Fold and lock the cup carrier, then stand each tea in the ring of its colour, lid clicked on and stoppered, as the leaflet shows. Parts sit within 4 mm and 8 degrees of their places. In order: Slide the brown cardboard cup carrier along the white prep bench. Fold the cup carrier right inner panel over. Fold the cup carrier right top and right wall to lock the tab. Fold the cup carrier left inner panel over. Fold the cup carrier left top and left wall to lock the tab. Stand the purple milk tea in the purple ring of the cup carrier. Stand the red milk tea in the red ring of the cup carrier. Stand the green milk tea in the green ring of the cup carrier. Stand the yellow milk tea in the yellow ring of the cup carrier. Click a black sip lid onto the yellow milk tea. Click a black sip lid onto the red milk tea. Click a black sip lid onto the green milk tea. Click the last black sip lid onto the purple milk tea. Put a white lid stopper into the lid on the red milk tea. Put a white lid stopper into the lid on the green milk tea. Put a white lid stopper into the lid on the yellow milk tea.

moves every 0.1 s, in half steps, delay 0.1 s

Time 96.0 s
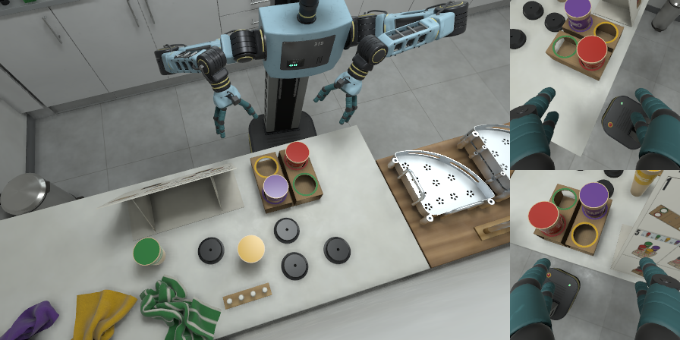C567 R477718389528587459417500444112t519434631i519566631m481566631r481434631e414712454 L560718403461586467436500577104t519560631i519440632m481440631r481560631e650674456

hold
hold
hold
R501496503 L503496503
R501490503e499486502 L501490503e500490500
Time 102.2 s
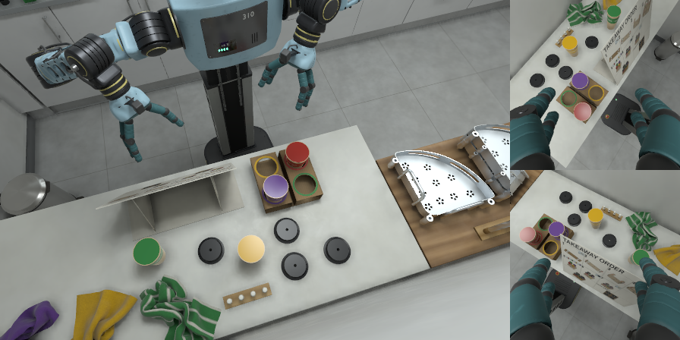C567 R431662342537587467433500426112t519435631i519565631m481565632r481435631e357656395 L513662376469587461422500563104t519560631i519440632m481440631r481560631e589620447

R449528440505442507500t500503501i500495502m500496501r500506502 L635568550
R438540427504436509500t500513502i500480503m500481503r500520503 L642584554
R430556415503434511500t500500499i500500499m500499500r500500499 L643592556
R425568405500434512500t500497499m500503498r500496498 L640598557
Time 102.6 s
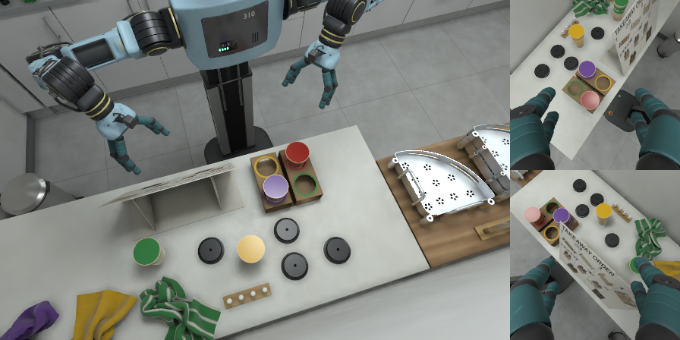C567 R424666334541589481456501410098t519443632i519557633m481557633r481444633e358655394 L531670382468586460422500562104t519560631i519440632m481440631r481560631e597634462

R423582400500436512500i500509498 L639600559501500498500
R423592395499442513500i500505499r500495499 L638604561
R427604393499454513500 L633604561e461588611
R433612394497468514500 L625604558e457574593
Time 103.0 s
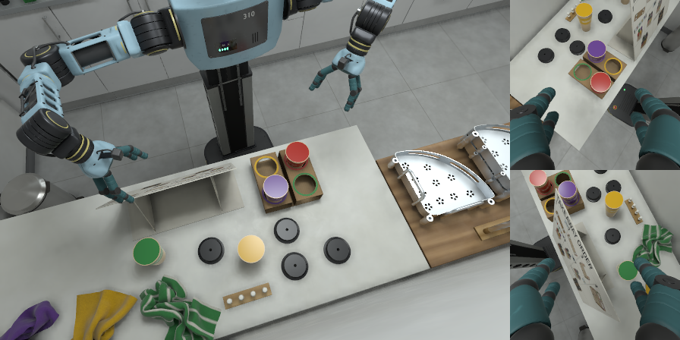C567 R413677320540592497489501401104t519440631i519560631m481559631r481441631e360649388 L553685390468586460422500562104t519560631i519440632m481440631r481560631e597652483

R445622396497484514500 L604592548e463556566
R455628400497502514500e559496427 L575574537502502497500e473536544
R470634406498522512500e559514432 L545550525
R482638412496540511500e553534438
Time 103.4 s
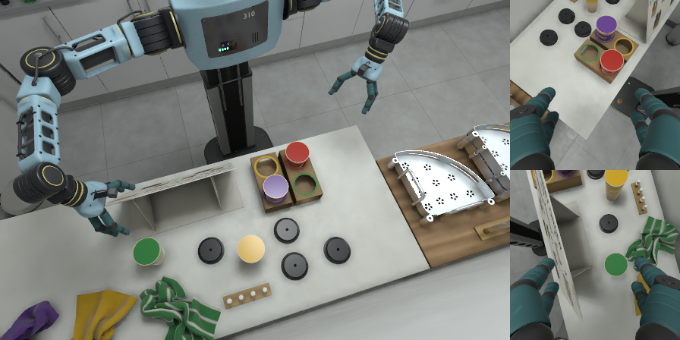C567 R404695304534594502503502400104t519440631i519560631m481560631r481440631e368643377 L570699398468586460422500562104t519560631i519440632m481440631r481560631e591662495

R495632426497556510500e545536452 L510510508
R505622441498564508500e539532462
R514608455497570505500
R519594465498572503500
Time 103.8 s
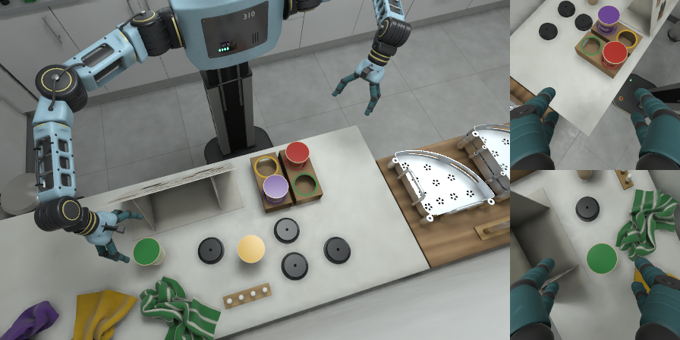C567 R402715291529595496480502402104t519440631i519560631m481560631r481440631e376648368 L573703399469587461422501563104t519560631i519440632m481440631r481560631e590663497

R524584474498570503500
R524574481498566503500
R522562489499556502500
R517548494497544501500
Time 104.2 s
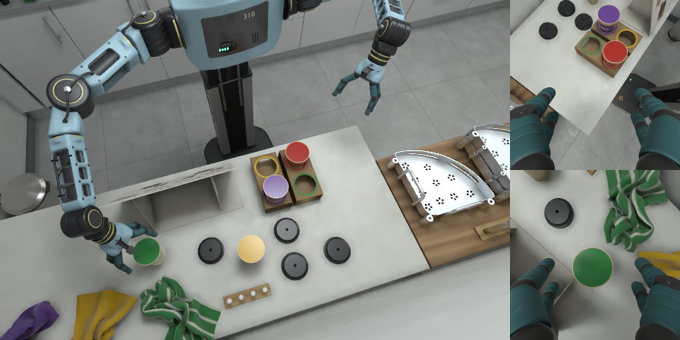C567 R405729285524596486446501416104t519440631i519560631m481560631r481440631e380651365 L573703399469587461422501563104t519560631i519440632m481440631r481560631e590663497

R510532499497528501500
hold
hold
R502500501500502500500
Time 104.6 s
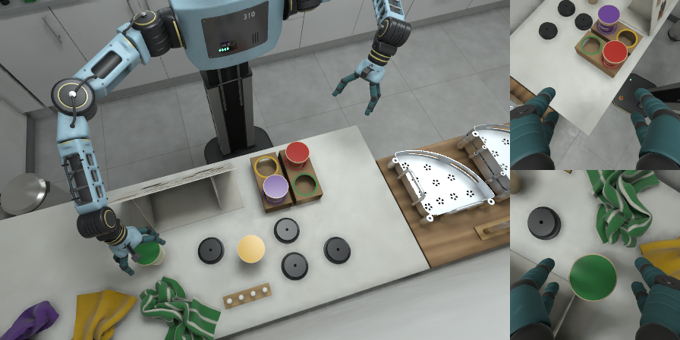C567 R407735284520596481431500427104t519440631i519560631m481560631r481440631e382653364 L573703399469587461422501563104t519560631i519440632m481440631r481560631e590663497

hold
hold
R501498503
hold
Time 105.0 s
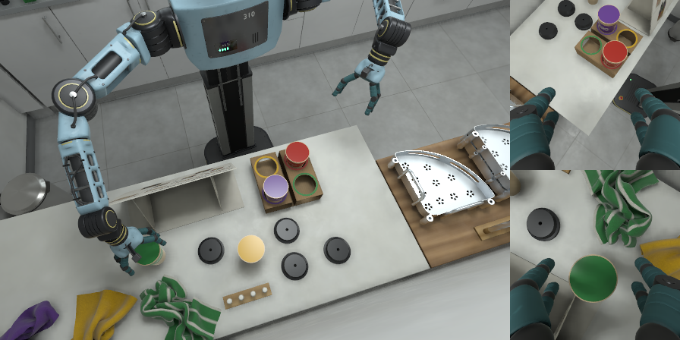C567 R407736284520596481430500428104t519440631i519560631m481560631r481440631e382653364 L573703399469587461422501563104t519560631i519440632m481440631r481560631e590663497

hold
hold
L497500501
hold
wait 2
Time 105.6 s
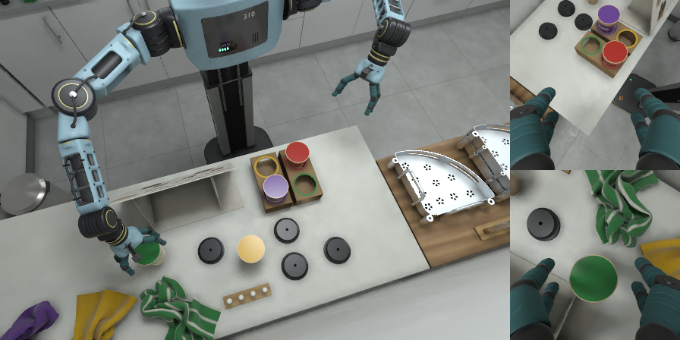C567 R407736284520596481431500428104t519440631i519560631m481560631r481440631e382653364 L573703399469587461422501563104t519560631i519440632m481440631r481560631e590663497

hold
R501512503
R503526504
R504540505
R503546504
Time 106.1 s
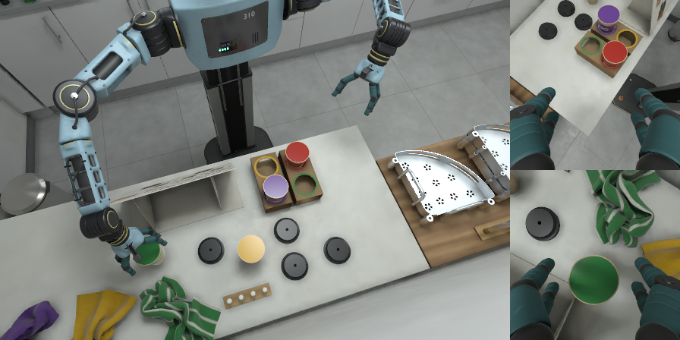C567 R407738284520596481431500428104t519440631i519560631m481560631r481440631e382654364 L573703399469587461422501563104t519560631i519440632m481440631r481560631e590663497

R503546504
R501542503t500506500i500494500m500493500r500506500
R501530503t500512500i500488500m500487500r500512500 L500498504
R499518502t500512500m500487500r500512500
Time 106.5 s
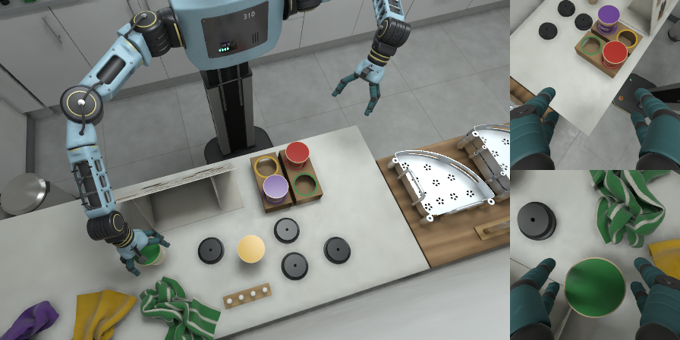C567 R408745284520596481431500428098t519443631i519557631m481557631r481443631e384657363 L573703399469587461422501563104t519560631i519440632m481440631r481560631e590663497

Rt500511500i500489500m500489500r500511500
Rt500504500i500496500m500495500r500505500
Rt500503500i500496500m500500501r500499500
Ri500497500m500494501r500505501
Rt500505500i500492500m500488501r500511501
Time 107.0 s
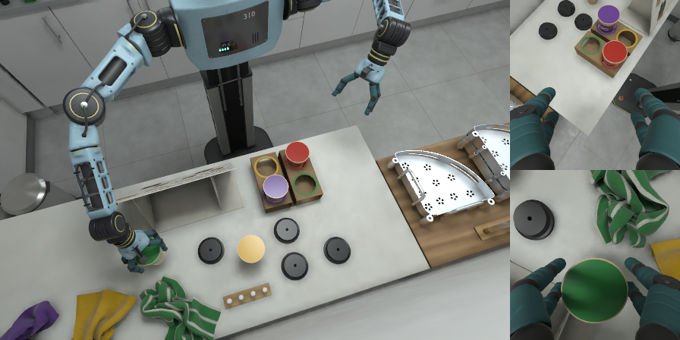C567 R408747284520596481430500428075t519455631i519546631m481549631r481450631e385658362 L573703399469587461422501563104t519560631i519440632m481440631r481560631e590663497

Rt500508500i500487500m500483500r500517501
Rr500516500
Rt500497500i500504500m500497500r500505500
Rm500496500r500506500
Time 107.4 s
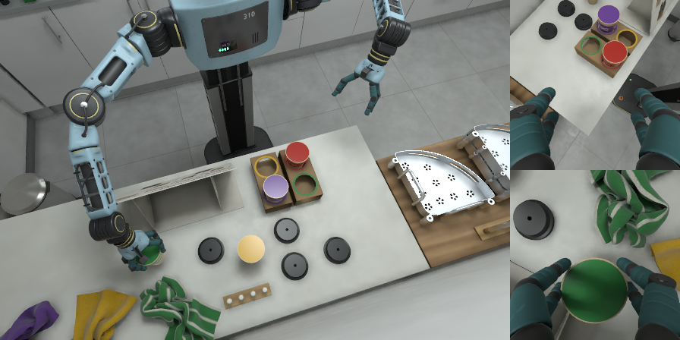C567 R408747284520596481431500428057t519462631i519535631m481547631r481451631e385658362 L573703399469587461422501563104t519560631i519440632m481440631r481560631e590663497

Rr500507500
Rm500494500r500509500
Rm500493500r500509500
Rm500492500r500510500
Rr500511500
Rm500491500
Rm500490500r500512500
Rm500489500r500513500
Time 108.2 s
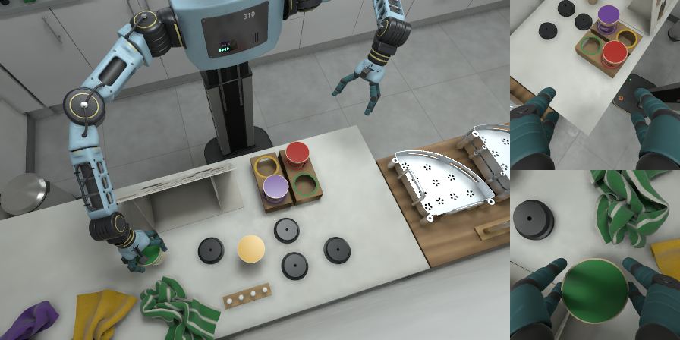C567 R408747284520596481430500428072t519456631i519544631m481548631r481452631e385659362 L573703399469587461422501563104t519560631i519440632m481440631r481560631e590663497

hold
Rm500488500r500514500
Rm500487500r500515500
Rm500486500r500516500
hold
R501488503m500485500r500517500
R506472506m500484500r500518500
R525454516
R558442532m500483500r500519500e473470515
R588438547500498500500m500482500
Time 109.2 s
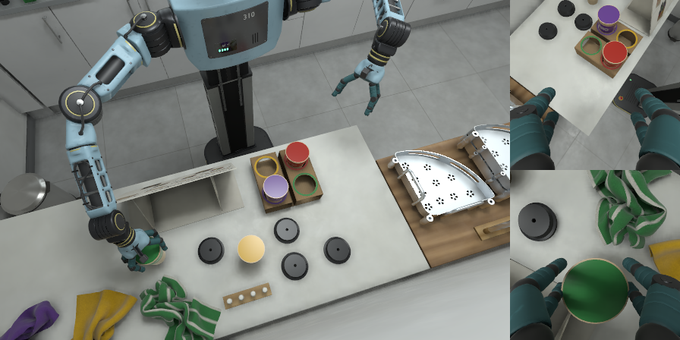C567 R409743285520596481430500428072t519456631i519544631m481548631r481453631e384657363 L573703399469587461422501563104t519560631i519440632m481440631r481560631e590663497

R613438556m500481500r500520500
R624440560
R630444563m500480500r500521500
R630448563501498498500m500479500r500522499
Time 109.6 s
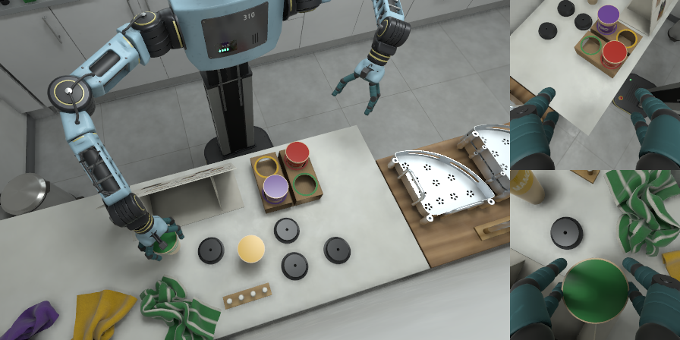C567 R426734293520596481431500428072t519456631i519544631m481548631r481453631e380652365 L573703399469587461422501563104t519560631i519440632m481440631r481560631e590664497

R631452564
R631454564m500478499r500523499e534470480
R633454565500498500500m500477499r500523498e547468473
R630456566m500476499r500524498e555466471
